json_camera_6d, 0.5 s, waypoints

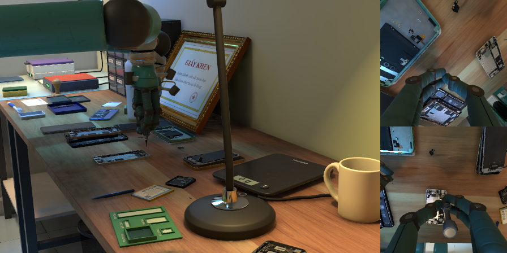R -107 -6 1274, 3 97 24, 52 19 -83, 4, tips 0 -10 145, 12 9 146, -12 13 145. L -129 6 1426, -17 98 1, -34 -5 -94, 0, tips 0 6 145, 12 -4 146, -12 -3 146. Base. Camera 391, -2 -97 -25
{"right": {"position": [-0.107, -0.006, 1.274], "rotation": [0.855, -0.147, 0.497, 0.518, 0.192, -0.833], "gripper": 0.004, "thumb": [0.000, -0.010, 0.145], "index": [0.012, 0.009, 0.146], "middle": [-0.012, 0.013, 0.145]}, "left": {"position": [-0.129, 0.006, 1.426], "rotation": [0.923, 0.166, -0.347, -0.344, -0.050, -0.938], "gripper": 0.000, "thumb": [0.000, 0.006, 0.145], "index": [0.012, -0.004, 0.146], "middle": [-0.012, -0.003, 0.146]}, "base": [0.000, 0.000, 0.000]}

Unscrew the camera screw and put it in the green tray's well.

{"right": {"position": [-0.107, 0.006, 1.277], "rotation": [0.857, -0.150, 0.494, 0.515, 0.195, -0.835], "gripper": 0.000, "thumb": [0.000, 0.004, 0.138], "index": [0.012, 0.004, 0.144], "middle": [-0.012, -0.005, 0.137]}, "left": {"position": [-0.129, 0.005, 1.426], "rotation": [0.924, 0.168, -0.344, -0.340, -0.056, -0.939], "gripper": 0.000, "thumb": [0.000, 0.004, 0.144], "index": [0.012, -0.002, 0.145], "middle": [-0.012, -0.002, 0.146]}, "base": [-0.001, 0.000, 0.000]}
